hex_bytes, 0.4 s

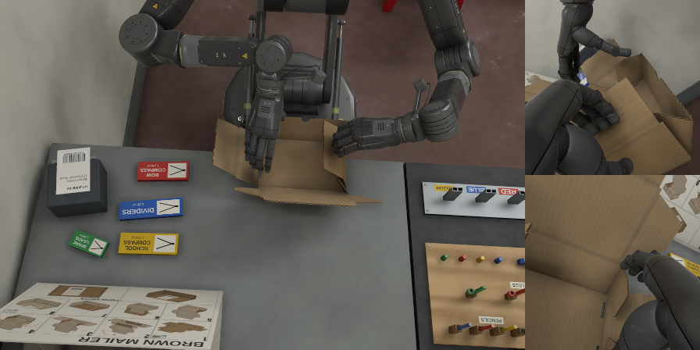R 58 1071 569, 12 99 -4, -28 0 -96, 96, tips 15 -28 114, 21 121 114, 4 122 115, -12 120 113, -28 114 95. L 238 1074 570, -31 95 2, 95 31 -5, 41, tips 15 -19 124, 21 -75 125, 4 -76 125, -13 -76 122, -27 -78 109. Base. Camera 1920, 3 91 41, 100 -3 0

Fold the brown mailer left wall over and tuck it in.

7B881F88B80080080000080B7DC7DF8008117EC8008157F17FF8407C77F28267D08008008008008008008F3800800800800800800800800800800800800800800800800800800
